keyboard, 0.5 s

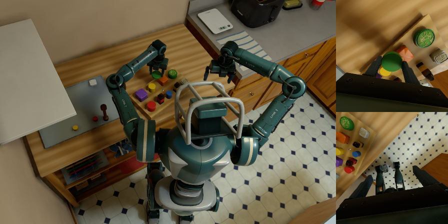R 342 1007 817, 0 100 1, 100 0 0, 110. L 49 1190 985, 0 100 0, 98 0 -21, 56. Base. Camera 1299, 8 85 52, 100 -10 0

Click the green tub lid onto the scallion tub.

L> d87 f6 w50 x10
